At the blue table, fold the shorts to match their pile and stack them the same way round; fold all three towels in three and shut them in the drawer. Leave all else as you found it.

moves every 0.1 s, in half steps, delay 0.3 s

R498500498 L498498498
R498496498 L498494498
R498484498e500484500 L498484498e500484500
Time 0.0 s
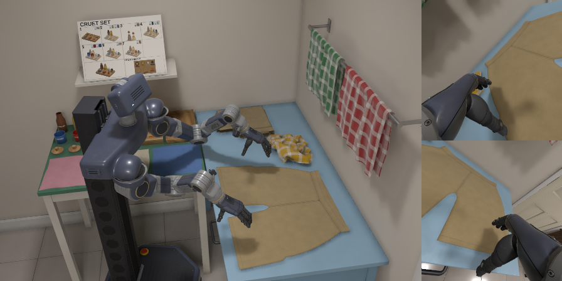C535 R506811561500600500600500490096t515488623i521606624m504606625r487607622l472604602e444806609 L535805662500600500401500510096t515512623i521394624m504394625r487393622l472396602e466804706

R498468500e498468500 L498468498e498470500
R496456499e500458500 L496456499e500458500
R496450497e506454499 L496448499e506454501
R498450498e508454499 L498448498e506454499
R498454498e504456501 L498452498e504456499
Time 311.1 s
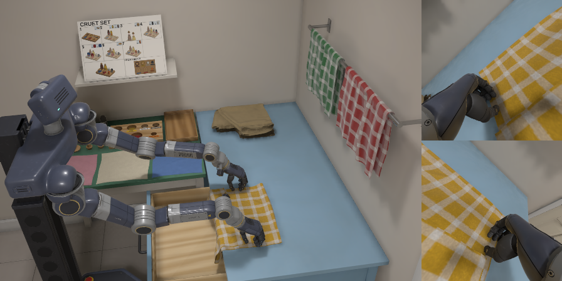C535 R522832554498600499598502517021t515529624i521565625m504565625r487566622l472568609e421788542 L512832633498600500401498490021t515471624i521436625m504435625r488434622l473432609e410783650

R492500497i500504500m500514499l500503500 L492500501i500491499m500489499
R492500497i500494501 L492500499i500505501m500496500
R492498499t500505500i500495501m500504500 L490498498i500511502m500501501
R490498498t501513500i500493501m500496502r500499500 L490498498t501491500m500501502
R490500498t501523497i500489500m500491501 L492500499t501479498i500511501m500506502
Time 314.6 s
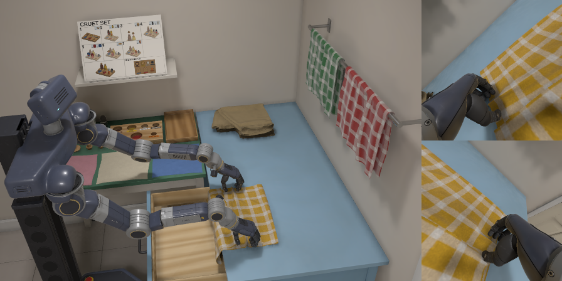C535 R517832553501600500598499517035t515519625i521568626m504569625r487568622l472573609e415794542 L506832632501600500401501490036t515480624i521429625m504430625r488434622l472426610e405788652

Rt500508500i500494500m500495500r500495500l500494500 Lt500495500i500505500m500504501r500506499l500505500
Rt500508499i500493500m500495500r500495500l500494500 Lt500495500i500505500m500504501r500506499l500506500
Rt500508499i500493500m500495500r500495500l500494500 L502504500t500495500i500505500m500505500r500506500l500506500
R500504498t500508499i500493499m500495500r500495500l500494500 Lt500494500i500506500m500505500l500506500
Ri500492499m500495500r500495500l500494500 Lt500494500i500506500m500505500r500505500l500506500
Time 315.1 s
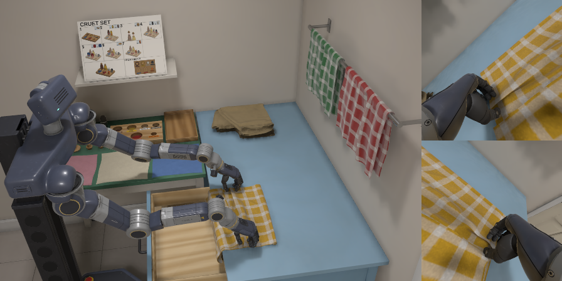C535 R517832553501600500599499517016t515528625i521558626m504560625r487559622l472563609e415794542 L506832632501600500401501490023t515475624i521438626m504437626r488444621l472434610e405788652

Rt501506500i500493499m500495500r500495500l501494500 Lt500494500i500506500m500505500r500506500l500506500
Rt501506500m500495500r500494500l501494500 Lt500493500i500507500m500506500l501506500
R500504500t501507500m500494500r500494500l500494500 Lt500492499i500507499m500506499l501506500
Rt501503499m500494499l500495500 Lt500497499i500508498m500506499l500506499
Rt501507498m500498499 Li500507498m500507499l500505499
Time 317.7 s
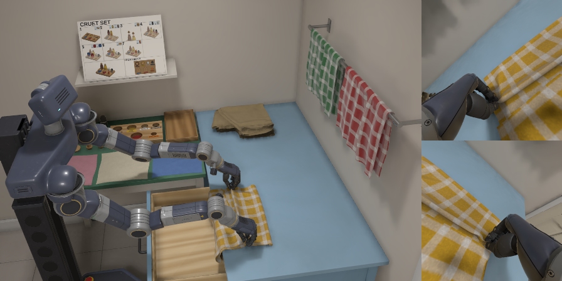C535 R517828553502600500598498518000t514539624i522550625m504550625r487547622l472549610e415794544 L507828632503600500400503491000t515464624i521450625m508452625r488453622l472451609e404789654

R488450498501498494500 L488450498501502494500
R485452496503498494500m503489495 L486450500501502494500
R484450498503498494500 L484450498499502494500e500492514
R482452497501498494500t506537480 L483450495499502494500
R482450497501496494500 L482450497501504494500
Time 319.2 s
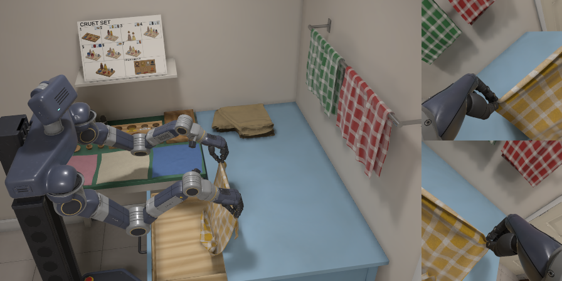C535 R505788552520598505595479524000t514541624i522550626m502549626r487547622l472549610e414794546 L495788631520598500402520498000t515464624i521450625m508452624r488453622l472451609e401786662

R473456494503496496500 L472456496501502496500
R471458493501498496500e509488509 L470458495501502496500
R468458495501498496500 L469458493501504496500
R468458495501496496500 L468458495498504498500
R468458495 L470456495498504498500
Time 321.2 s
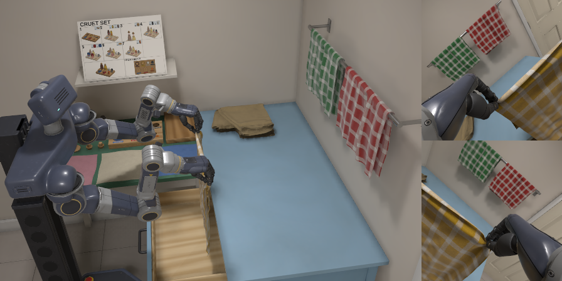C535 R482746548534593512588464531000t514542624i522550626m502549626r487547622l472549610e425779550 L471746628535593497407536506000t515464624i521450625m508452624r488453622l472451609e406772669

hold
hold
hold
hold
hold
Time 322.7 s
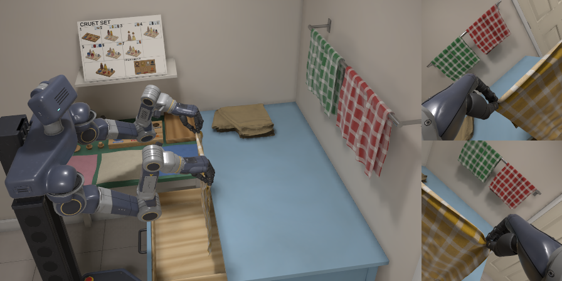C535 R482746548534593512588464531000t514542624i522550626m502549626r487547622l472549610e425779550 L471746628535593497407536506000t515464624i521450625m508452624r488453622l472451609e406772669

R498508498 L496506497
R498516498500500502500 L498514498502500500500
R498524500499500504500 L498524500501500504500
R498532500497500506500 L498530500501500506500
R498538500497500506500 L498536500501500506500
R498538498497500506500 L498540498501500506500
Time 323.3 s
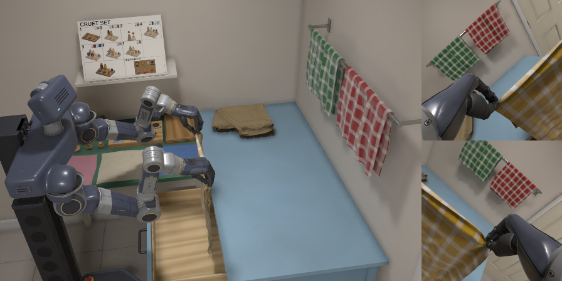C535 R482749548533594512588465532000t514542624i522550626m502549626r487547622l472549610e424781549 L471749628535594498407535507000t515464624i521450625m508452624r488453622l472451609e405774669

R498540498499500506500 L498540498501500506500
R496540497499500506500 L496538499501500506500
R490536498497500506500 L492536499499500506500
R484534498497500504500e475522502 L486534498499500504500
R478532497499500504500 L476532496501500504500
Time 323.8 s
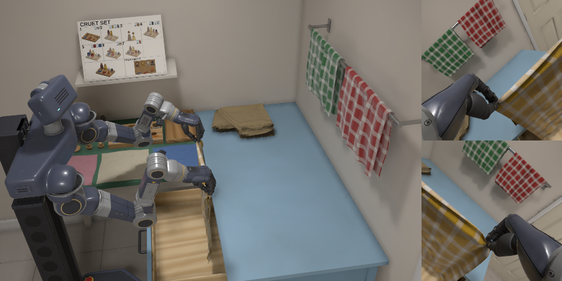C535 R482759548527596510590471532000t514542624i522550626m502549626r487547622l472549610e420787548 L471759628529596498405529507000t515464624i521450625m508452624r488453622l472451609e403779668

R470530495499500504500 L468530495501500504500
R463530492497498506500 L463530492499502506500e475522502
R459532492497498506500 L459532492501502506500
R457534493497498506500 L457534493501502506500
R455536493497498508500 L455536493501504508500
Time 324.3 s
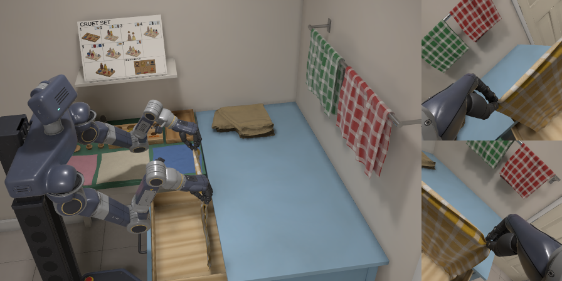C535 R477769548523597509591475533000t514542624i522550626m502549626r487547622l472549610e413793548 L467768627525597499403525507000t515463624i521450625m508452624r488453622l472451609e397786667

R455538493497498508500 L457538493501504508500
R457542493499498508500m503488494 L459540494501502506500
R460544494499496506500 L459542494501502506500
R463544492497496506500 L461544492501502508500
R462544494497498508500 L463544492501502508500
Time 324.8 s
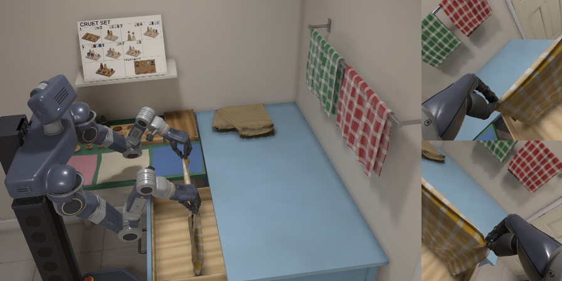C535 R466779546517598506592482535000t514542624i522550626m502549626r487547622l472549610e404801545 L455779625518598498402518509000t515463624i521450625m508452625r488453622l472451609e388794666

R462544494497498508500 L462544494501504508500e452532482
R462544494497496506500 L462544494501504506500e447530479
R460544494497496506500 L462546494501504506500
R460544494499498506500 L462544494501502506500
R462546494499498508500 L460544494501502508500
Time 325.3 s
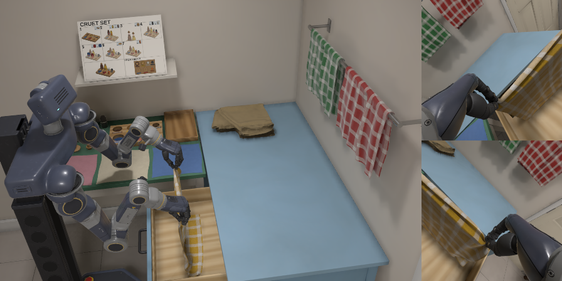C535 R455791545511599504592488538000t516542624i523550626m508551627r487547622l472549610e391809540 L444791624512599498401512512000t515463624i521450625m508452625r488453622l472451609e376803661

R463546492497496508500 L460546494503504509500
R462544494497496506500 L462546494503504507500
R462542494497498506500 L462544494501502506500
R464542494497498506500 L464540494501502506500
R468540495497496504500 L469538493501502506500
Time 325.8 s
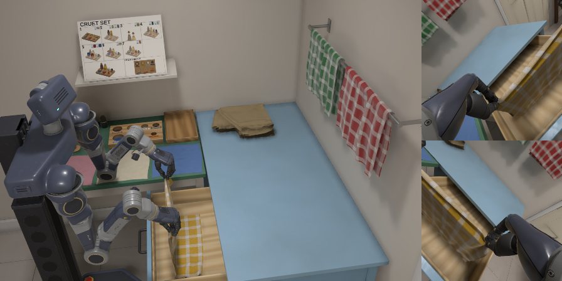C535 R444804543504600502591495541000t516542624i523550626m508551627r487547622l472549610e373815530 L434804622505600499401505515000t515463624i521450625m508452625r488453622l472451609e359812648

R470536495497498504500 L471534493501502504500
R476528496499498504500 L476528496501502504500
R482520497499498504500 L480522497501502504500e481482440
R490510500 L488512500502502502500
hold
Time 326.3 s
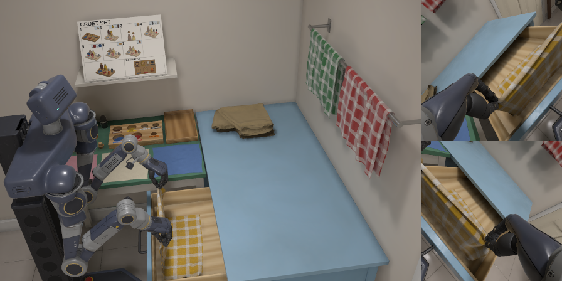C535 R435816542500600500590500543000t516542624i523550626m508551627r487547622l472549610e356815518 L425815621500600499401500516000t515463624i521450625m508452625r488453622l472451609e344813610

hold
hold
L498500500
hold
hold
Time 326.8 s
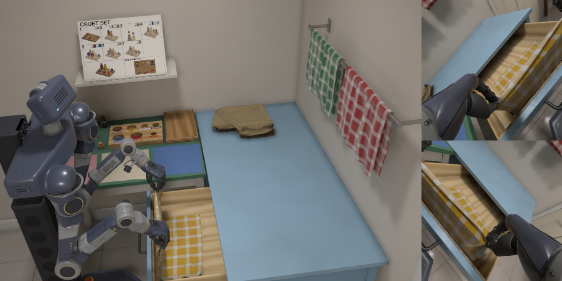C535 R433818542498600499590502544000t516542624i523550626m508551627r487547622l472549610e353814515 L422818621498600500402498518000t515463624i521450625m508452625r488453622l472451609e342811602

hold
hold
hold
hold
hold
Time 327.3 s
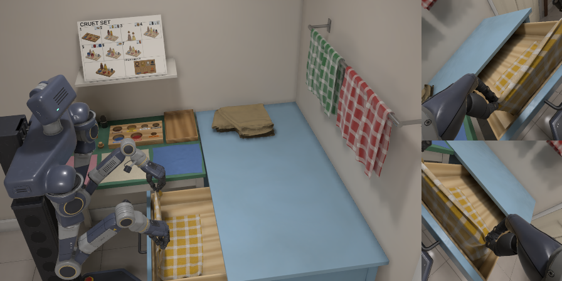C535 R433818542498600499590502544000t516542624i523550626m508551627r487547622l472549610e353814515 L422818621498600500402498518000t515463624i521450625m508452625r488453622l472451609e341811602

R498508500500502500500 L500506500
R498520500 L504516501500498500500
R500530500500504498500 L506524501
R502536500500506498500 L508528501500498500500
R504538499498506500500 L508530501500496498500
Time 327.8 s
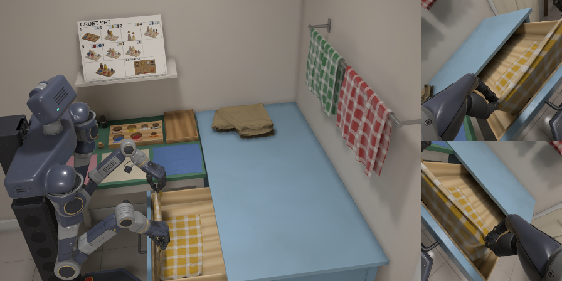C535 R433820542498600499590502543000t516542624i523550626m508551627r487547622l472549610e352814515 L423819621498600500402498517000t515463624i521450625m508452625r488453622l472451609e341810602

R506540501500508500500 L510530502500494498500
R510536502500508500500 L514528502500494500500
R512534500500506500500 L516526502500496500500
R518528503500506500500 L522524503500496500500
R524524502498506502500 L526522502500494502500e514508512
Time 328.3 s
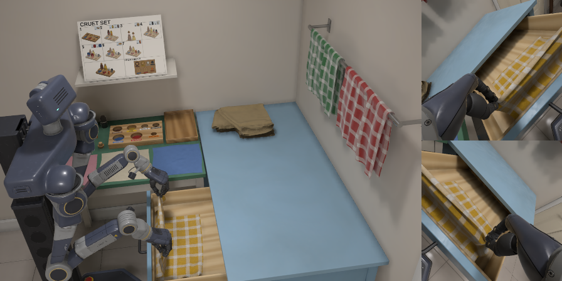C535 R434830542498600499593502538000t516542624i523550626m508551627r487547622l473549610e346811510 L426828621498600500401498514000t515463624i521450625m508452625r488453622l472451609e339808597

R532522503497506504500 L532522505500494502500
R532522503499506504500 L534522503500494500500
R532520503500506502500 L534520503502494500500
R528518502498506502500 L532520503
R526518502498506502500 L532520505500496500500
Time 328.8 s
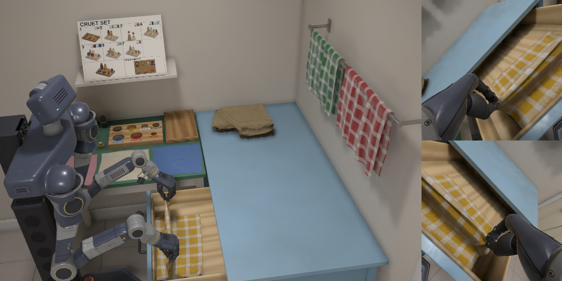C535 R441838542495600499595505532000t516542624i523551626m508551627r487547622l472549610e350813512 L433834622497600500400497509000t515463624i521450625m508452625r488453622l472451609e342810601

R528518504500506502500 L532520503
R528518504500506502500 L530522503500496500500
R526518502498506502500 L530524503500496500500e518508630
R526518502498504502500 L530522505500496502500e526498642
R526518504500504502500 L530522505500496502500e535490601
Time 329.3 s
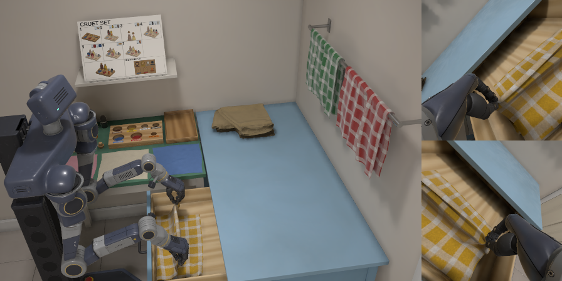C535 R450844543493600498596507527000t516542624i523551626m508551627r487547622l472549610e357815518 L443840622496600501400496505000t515463624i521450625m508452625r488453622l472451609e347814615

R526518502500506502500 L532520501498496500500e535490562
R524520500499504504500 L532520501498496500500e532490543
R524520500499504504500 L530522503500496500500e531490533
R526520500500504502500 L530524503500496500500
R526520502498504502500 L530522503500496500500
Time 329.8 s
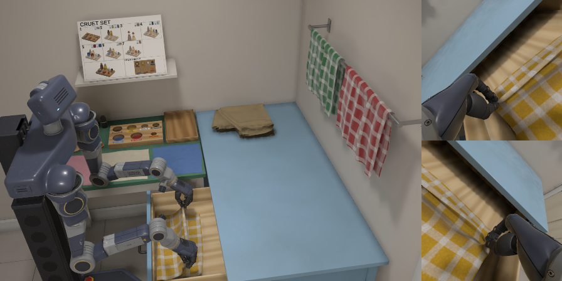C535 R457849544490599498597510523000t516542624i523551626m508551627r487547622l472549610e363816523 L451847623494600500400494501000t515463624i521450625m508452625r488453622l472451609e354814643

R524520502498504502500 L530522503500496500500
R522520501499504504500 L528524502500496500500
R522522501499504504500 L528524502500496500500
R524522502499504504500 L528526500500498500500
R522522501500504502500 L526526502500498502500
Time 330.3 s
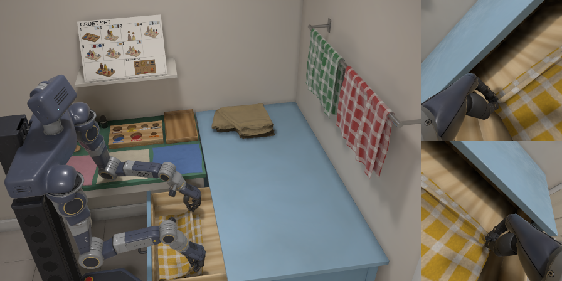C535 R464855544487599497597514519000t516542624i523551626m508551627r487547622l472549610e370815527 L460854624493600500400493497000t515463624i521450625m508452625r488453622l472451609e364811651

R516518502500504502500 L520520501
R510512502 L512512500
R504504501500502500500 L504506501
hold
hold
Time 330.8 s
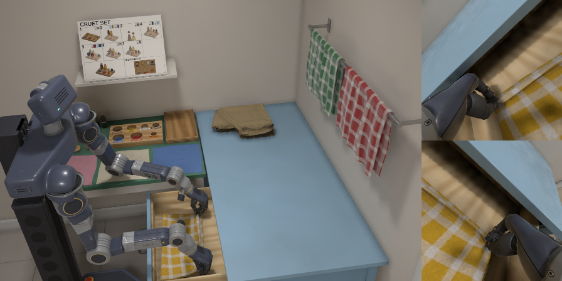C535 R470861545483598497597517516000t516542624i523551626m508551627r487547622l472549610e377814531 L467861624491600499400491495000t515463624i521450625m508452625r488453622l472451609e372808653

hold
R504502499500500498500t504536480m497487492 Lt505464482
R508500499501500494500t502525487i497486493m496493494r500506500l499505500 L498498500500500498500t503474489i499511495m497503497r499494500l499495501
R510500502501500492500t500502497i499503499m498509499r500513501l497514501 L498498500501500496500t501495497i500495500m497491500r500487500l498489501
R510498502501500492500t500485500i498514499m501514499r499520500l498519500 Lt500510501i500484500m498484501r499480500l499483501
R508498501501500492500t500481501i497515500m501513499r500515500l500514500 L498498500500498498500t500514501i499483500m499487500r500484500l501485500
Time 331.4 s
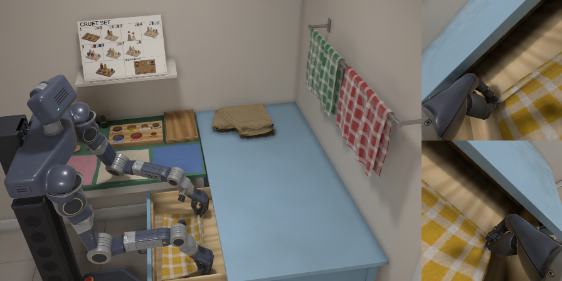C535 R472861545484599498597516516000t515542624i523551626m505551627r487547622l472549610e378814532 L468861624492600500400492495000t515463624i521450625m507452625r488453622l472451609e373808653

R508498501501500492500t500481501i498515499m500511499l501507499 L498498500501498496500t499515501i499485499m499487500
R510498502501500492500t500493501i498507500m500506500r501504500l502504499 Lt500506500i500494499m499493500l501495499
R510496502501500492500i499502500m500503500 L498498500500500498500t500501500i500499500
R510496502501500492500 L498498500500500498500
R508498501501500492500t500501500i500499500 L498498498501500496500t500499500
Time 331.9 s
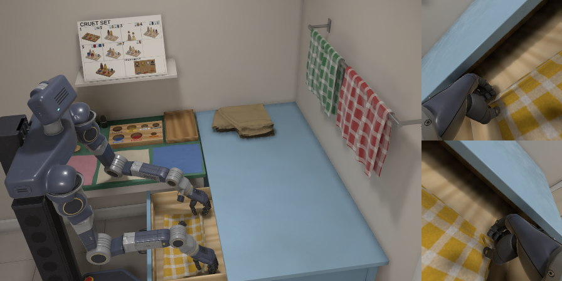C535 R475861545491600499598509516028t515524624i522568625m504567625r487567622l471568610e377814531 L468861624495600500400495495028t515475624i521431625m504433625r487432622l472431610e371809652

L498498498
R500500500
R500498500
hold
hold
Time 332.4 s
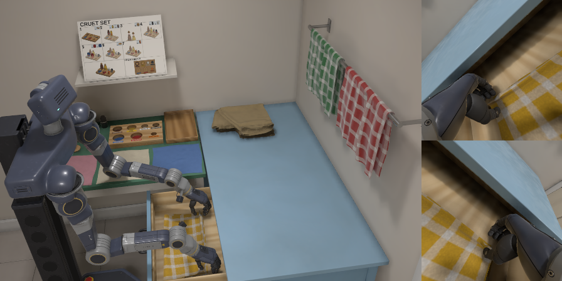C535 R477861545497600499599503516029t515525624i521569625m504569625r488569622l472571609e376814531 L468861624497600500400497495029t515475624i521431625m504431625r487432622l472429609e370809652

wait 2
R498482500500500498500 L496480501500500498500
R496462499501500494500 L492460501499502496500e491500507
R490444498501498494500 L488444500499502494500e485500506
R484434500501496494500 L484434500501502492500e484502501
R480430501501494494500 L478430499501502494500
R480428501501492494500 L476428498501502496500
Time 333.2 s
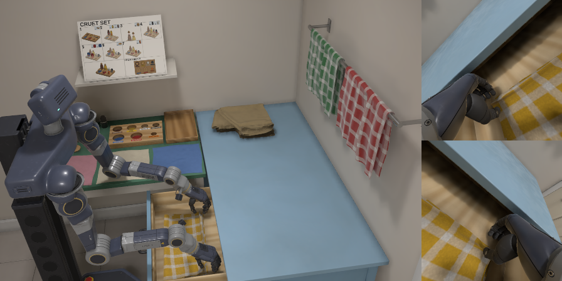C535 R477857545499600500599501516029t515525624i521569625m504569625r488569622l472571609e376815531 L467857624498600500400498495029t515475624i521431625m504431625r487432622l472429609e368809652

R482428501501492496500 L478428499501502496500
R482428501503494496500 L482428501501502496500
R484428501503494496500e510498514 L484428501501504496500
R486428502501496496500 L486428502501504494500
R485426504501496496500 L486428500499502494500e516486525
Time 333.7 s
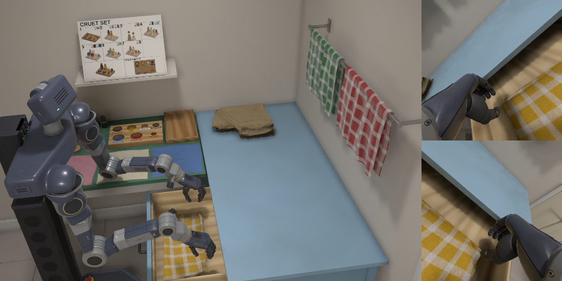C535 R473838546504600500598496521029t515525624i521569625m504569625r488569622l472571609e374815529 L462837624504600500400504497029t515475624i521431625m504431625r487432622l472429609e364810652

R487430504501494494500 L488428500499502496500
R490444502 L490442500500502498500
R492462501500498498500 L494462501500502498500
R496480499 L496480499
R498494500
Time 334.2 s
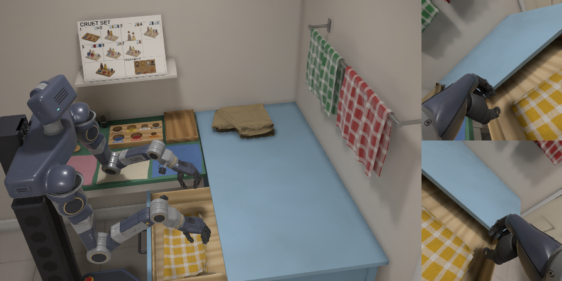C535 R469818547509600502596490526029t515525624i521569625m504569625r488569622l472571609e377814532 L459818625510600500400510499029t515475624i521431625m504431625r487432622l472429609e367808657

hold
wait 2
R498498500
R498490500e503490505 L498490500e500490502
R498474498e501474504 L498476500e500474502
R498460500e504462503 L498460500e502462500
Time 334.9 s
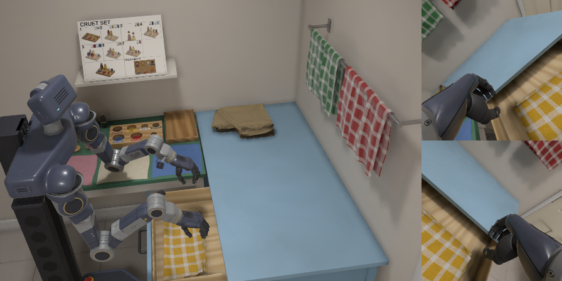C535 R468813547510599502596490527029t515525624i521569625m504569625r488569622l472571609e380813534 L458812625510599500401510500029t515475624i521431625m504431625r487432622l472429609e370806659

R498450500e508458503 L498450500e508456503
R498448498e510458504 L498448498e507456505
R498454500e506458503 L498454498e504458503
R498460500e500460500 L498460500e500460500
R498462500e500460500 L498462500e498460500
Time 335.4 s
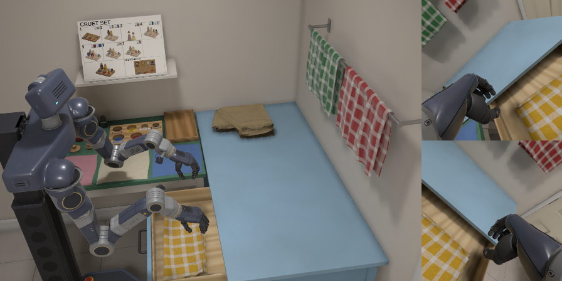C535 R468804547510599502596490527029t515525624i521569625m504569625r488569622l472571609e381806535 L458804625510599500401510500029t515475624i521431625m504431625r487432622l472429609e370799659

R498464498e498460500 L498462500e498460500
R498472498e493462495 L498470500e493464495
R498486500e493478495 Le493480495
L498498498
hold
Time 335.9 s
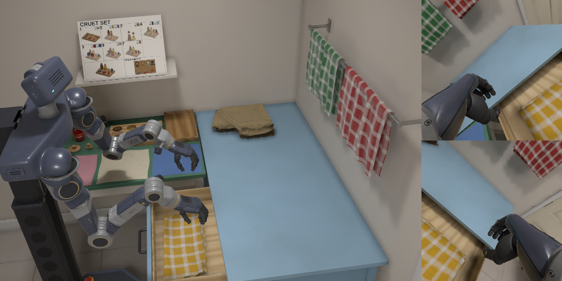C535 R468793547510599502596490527029t515525624i521569625m504569625r488569622l472571609e381795535 L458793625510599500401510500029t515475624i521431625m504431625r487432622l472429609e370787659

hold
hold
R509488493508502499500t500496500i500504500m500503500r500504500l500504500 L508488501492496497500t500504500i500496500m500496500r501496500l500496500
R520478487519506497500t500492500i500508500m500508500r500508500l500509500 L518476501485494492500t500508500i500492500m500492500r501491500l500491500
R531470481527510496500 L529468498478490488500r500492500
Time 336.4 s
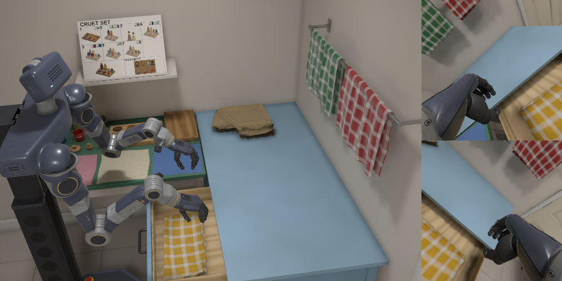C535 R468792547510599502596490527029t515525624i521569625m504569625r488569622l472571609e380792534 L458792625510599500401510500029t515475624i521431625m504431625r487432622l472429609e369785659

R540462476533512497500 L537464498470488487500t500505500
R544460477535514495500 L540460500468486485500
R544460477533514495500 L540460502468486485500
R542460476533514495500 L538458500468486485500
R542460476535514495500 L538460500468486485500
